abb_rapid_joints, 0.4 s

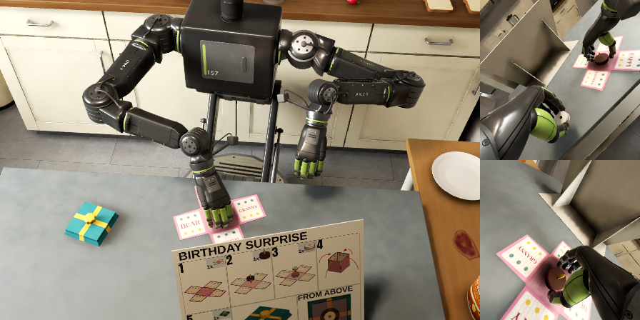R joints 86 19 -91 96 -120 60 -133, 504 54 863, 0 0 -100, 79 61 0, 51, tips 15 14 125, 21 79 125, 4 82 125, -12 79 122, -28 80 109. L joints 54 77 -40 141 66 -84 53, 375 263 943, 1 1 -100, -99 11 -1, 23, tips 15 -28 124, 21 -66 126, 4 -67 126, -12 -61 122, -28 -63 110. Torso joints 336. Base. Camera 1290 237 2030, -64 -10 -76, -17 99 1
T_ROB_R: MoveAbsJ [85.7,19.0,-91.2,96.1,-120.4,60.4,-133.3], vmax, fine, tool0;
T_ROB_R: g_MoveTo 51.4;
T_ROB_R: Set_thumb [15.3,13.8,124.6];
T_ROB_R: Set_index [21.1,79.0,125.4];
T_ROB_R: Set_middle [4.2,81.5,125.2];
T_ROB_R: Set_ring [-12.4,79.2,121.8];
T_ROB_R: Set_little [-27.9,79.7,109.4];
T_ROB_L: MoveAbsJ [54.4,76.6,-39.8,140.9,66.5,-83.5,52.6], vmax, fine, tool0;
T_ROB_L: g_MoveTo 23.1;
T_ROB_L: Set_thumb [15.4,-28.5,124.1];
T_ROB_L: Set_index [21.2,-66.0,125.7];
T_ROB_L: Set_middle [4.3,-67.2,125.5];
T_ROB_L: Set_ring [-12.4,-60.7,121.8];
T_ROB_L: Set_little [-27.7,-63.2,109.5];
Set_torso [336.3];
Set_base [0.0,0.0,0.0];

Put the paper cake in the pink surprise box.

T_ROB_R: MoveAbsJ [90.8,20.6,-88.3,95.2,-114.7,68.6,-127.6], vmax, fine, tool0;
T_ROB_R: g_MoveTo 17.9;
T_ROB_R: Set_thumb [15.4,30.1,124.6];
T_ROB_R: Set_index [21.1,60.6,125.5];
T_ROB_R: Set_middle [4.2,61.7,125.2];
T_ROB_R: Set_ring [-12.4,60.8,121.8];
T_ROB_R: Set_little [-27.1,63.2,109.4];
T_ROB_L: MoveAbsJ [60.9,59.3,-44.6,136.1,60.0,-95.7,56.2], vmax, fine, tool0;
T_ROB_L: g_MoveTo 8.4;
T_ROB_L: Set_thumb [16.0,-36.2,122.2];
T_ROB_L: Set_index [20.9,-61.9,124.8];
T_ROB_L: Set_middle [3.7,-63.7,124.5];
T_ROB_L: Set_ring [-12.4,-60.6,121.9];
T_ROB_L: Set_little [-27.5,-64.1,109.5];
Set_base [0.0,-0.1,0.0];
